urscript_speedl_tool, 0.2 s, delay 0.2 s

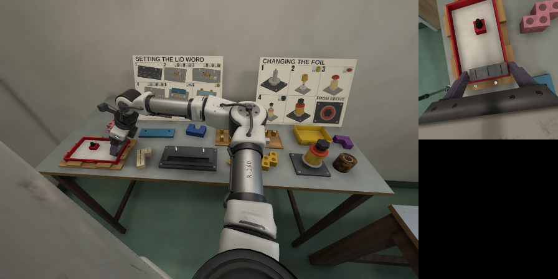R -359 462 454, -51 86 4, 6 0 100, 90. Base. Camera 510, 0 70 72, 100 0 0

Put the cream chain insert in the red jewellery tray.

speedl(in_tool([-0.067, -0.048, -0.155, 0.21, -0.03, -0.36]), a=5)
rq_move(14)
set_base([0.000, 0.000, 0.00])
